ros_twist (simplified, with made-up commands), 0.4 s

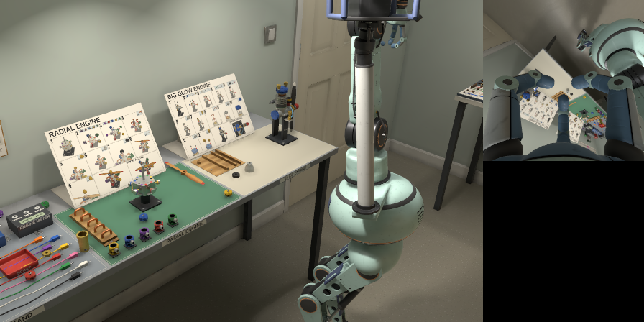R 4 -345 1329, 9 0 -100, 0 100 0, 30, tips 0 -24 132, 19 11 132, -19 11 132. Base. Camera -341 1642 1871, 38 -79 -48, -90 -44 2

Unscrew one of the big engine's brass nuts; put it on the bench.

twist: {linear: {x: 0.069, y: -0.010, z: -0.027}, angular: {x: -0.05, y: 0.08, z: 0.51}}
gripper: {position: 0.028}
thumb: {thumb_x: 0.000, thumb_y: 0.002, thumb_z: 0.001}
index: {index_x: 0.001, index_y: -0.002, index_z: 0.000}
middle: {middle_x: -0.001, middle_y: -0.002, middle_z: 0.000}
cmd_vel: {linear: {x: 0.000, y: 0.000}, angular: {z: 0.000}}
